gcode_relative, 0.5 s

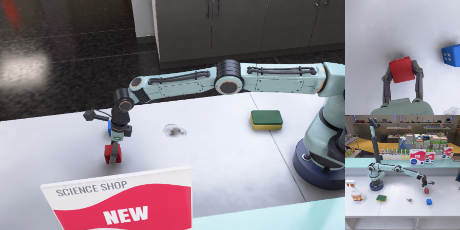R 506 344 43, 22 22 -95, 71 -70 0, 43. Camera -35 697 721, 49 -57 -66, -79 -61 -5

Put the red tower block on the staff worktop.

G91 G1 X0.2 Y0.4 Z-13.3 A0.0 B0.0 C0.0 S33.1
